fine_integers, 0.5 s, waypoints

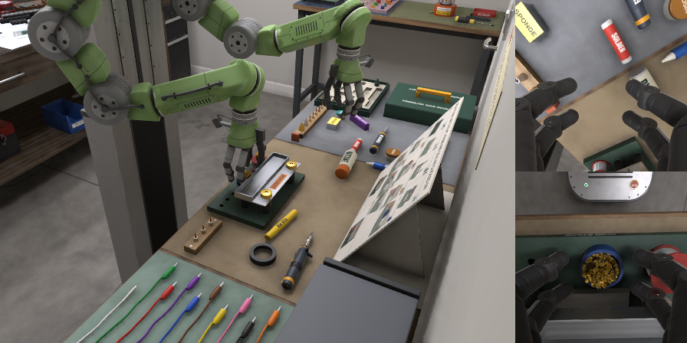R 299 -50 910, 0 0 -100, -2 100 0, 62, tips 19 -39 146, 18 39 147, -18 40 147, -18 -39 147. L 438 251 996, 0 0 -100, 84 -54 0, 47, tips 18 31 147, 18 -32 147, -18 -32 147, -18 32 146. Base. Camera 792 -871 1551, -40 73 -56, 87 49 1
29950,-5041,91049,365,-31406,-65,6236,1890,-3888,14609,1842,3948,14697,-1842,3950,14674,-1842,-3949,14680,43798,25145,99560,27554,15077,-25,4732,1837,3149,14651,1842,-3183,14669,-1842,-3179,14652,-1842,3155,14641,0,0,0

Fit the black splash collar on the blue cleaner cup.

32780,-8040,96049,-1301,-31354,-46,6291,1890,-3907,14610,1842,3935,14705,-1842,3947,14700,-1842,-3936,14688,43795,25141,99564,27570,15045,29,4751,1845,3160,14650,1842,-3228,14663,-1842,-3214,14647,-1842,3171,14641,11,15,1
